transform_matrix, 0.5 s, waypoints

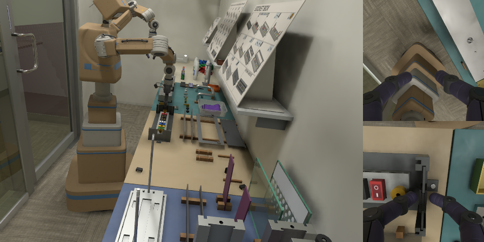R 400 -230 61, -2 -2 -100, 26 96 -3, 16, tips 0 -17 145, 0 16 146. L 350 235 281, 0 0 -100, 70 -71 0, 32, tips 0 24 146, 0 -24 147. Base. Camera 81 -1691 627, 26 88 -40, 96 -23 12
right matrix: -0.965 0.263 -0.018 0.400 0.263 0.965 -0.022 -0.230 0.011 -0.026 -1.000 0.061; gripper: 0.016; thumb: 0.000 -0.017 0.145; index: 0.000 0.016 0.146
left matrix: 0.711 0.703 -0.002 0.350 0.703 -0.711 -0.001 0.235 -0.002 -0.001 -1.000 0.281; gripper: 0.032; thumb: 0.000 0.024 0.146; index: 0.000 -0.024 0.147
base: 0.000 0.000 0.000

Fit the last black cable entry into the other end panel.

right matrix: -0.965 0.263 -0.018 0.401 0.263 0.965 -0.022 -0.230 0.011 -0.026 -1.000 0.088; gripper: 0.019; thumb: 0.000 -0.018 0.146; index: 0.000 0.017 0.146
left matrix: 0.711 0.704 -0.002 0.350 0.704 -0.711 -0.001 0.235 -0.003 -0.001 -1.000 0.281; thumb: 0.000 0.025 0.146
